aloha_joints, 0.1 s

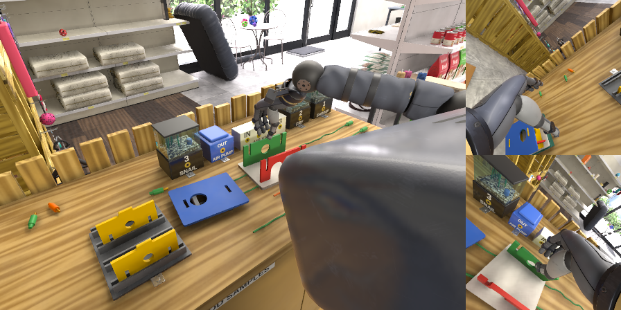R joints 120 59 -110 91 86 -59 29, 623 -341 105, 5 0 -100, 99 9 5, 20, tips 15 30 124, 21 65 125, 3 64 125, -13 65 122, -27 67 109. L joints 108 53 -66 84 78 -97 27, 580 339 250, 0 0 -100, -100 0 0, 96, tips 15 12 123, 21 -106 124, 4 -106 125, -13 -107 122, -28 -104 102. Torso joints 724. Camera 91 129 501, 69 -46 -56, -57 -82 -3
[1.887, 0.929, -1.157, 1.457, 1.359, -1.692, 0.476, 1.00, 0.015, 0.012, 0.123, 0.021, -0.106, 0.124, 0.004, -0.106, 0.125, -0.013, -0.107, 0.122, -0.028, -0.104, 0.102, 2.093, 1.038, -1.929, 1.590, 1.509, -1.037, 0.504, 0.21, 0.015, 0.030, 0.124, 0.021, 0.065, 0.125, 0.003, 0.064, 0.125, -0.013, 0.065, 0.122, -0.027, 0.067, 0.109, 0.724]

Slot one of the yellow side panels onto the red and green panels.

[1.887, 0.929, -1.157, 1.455, 1.359, -1.691, 0.473, 1.00, 0.015, 0.012, 0.123, 0.021, -0.106, 0.124, 0.004, -0.106, 0.125, -0.013, -0.107, 0.122, -0.028, -0.104, 0.102, 2.158, 0.974, -1.930, 1.595, 1.537, -1.094, 0.560, 0.21, 0.015, 0.029, 0.124, 0.021, 0.065, 0.125, 0.004, 0.065, 0.125, -0.013, 0.066, 0.122, -0.027, 0.067, 0.109, 0.724]
